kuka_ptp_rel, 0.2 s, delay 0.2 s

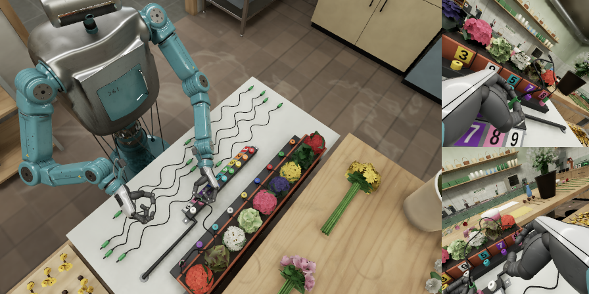R joints 20 37 -18 122 10 -59 104, 562 -226 1028, 61 62 -50, 71 -71 0, 12, tips 18 28 106, 18 65 107, 7 44 74. L joints 50 7 -61 57 17 -2 108, 626 -91 927, 17 -96 -22, -98 -18 3, 1, tips 18 -35 105, 18 -58 107, 6 -44 63. Torso joints 337. Base. Camera 875 -326 1945, -30 40 -87, 74 67 5

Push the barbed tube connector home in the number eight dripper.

R: GRIP(12.0)
L: PTP_REL {A1 -0.07, A2 -0.03, A3 -0.29, A4 -0.94, A5 0.12, A6 0.98, A7 -0.02}
L: GRIP(0.0)
